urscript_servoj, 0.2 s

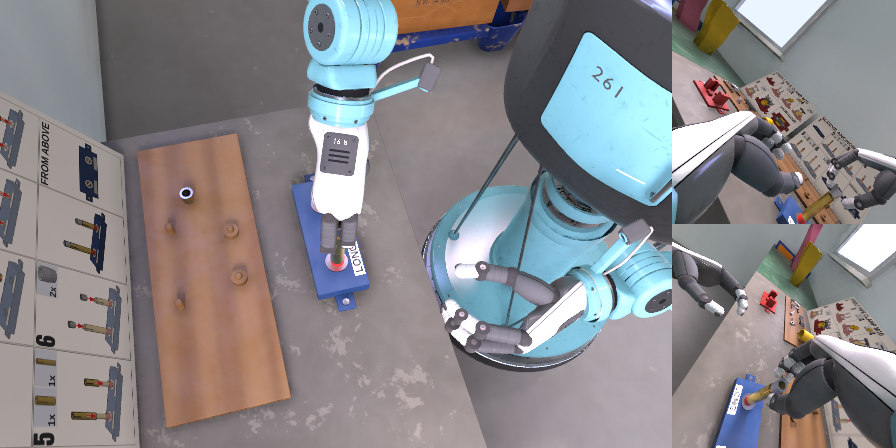R joints 133 45 -128 120 76 -37 43, 503 -140 132, 0 -1 -100, 78 62 0, 24, tips 15 27 124, 24 66 125, 6 66 125. L joints 1 14 -32 129 -15 -24 109, 459 9 123, 43 -90 0, -90 -43 0, 31, tips 15 -23 124, 21 -70 125, 4 -70 125. Torso joints 226. Base. Camera 722 67 720, -32 -32 -89, -74 68 3
servoj([2.3205, 0.7912, -2.2283, 2.0947, 1.3298, -0.6460, 0.7539]) # right
rq_move(193) # right
set_thumb([0.015, 0.027, 0.124]) # right
set_index([0.024, 0.066, 0.125]) # right
set_middle([0.006, 0.066, 0.125]) # right
servoj([0.0252, 0.2381, -0.5540, 2.2439, -0.2554, -0.4215, 1.9082]) # left
rq_move(172) # left
set_thumb([0.015, -0.023, 0.124]) # left
set_index([0.021, -0.070, 0.125]) # left
set_middle([0.004, -0.070, 0.125]) # left
set_torso([0.226])
set_base([0.000, 0.000, 0.0000])

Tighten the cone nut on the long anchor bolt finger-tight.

servoj([2.2151, 0.8390, -2.1318, 1.9807, 1.6830, -0.6150, 0.1245]) # right
servoj([0.0222, 0.2357, -0.5528, 2.2347, -0.2575, -0.4132, 1.9091]) # left
rq_move(171) # left
set_thumb([0.015, -0.024, 0.124]) # left
set_index([0.021, -0.069, 0.126]) # left
set_torso([0.229])
set_base([0.000, 0.000, -0.0001])
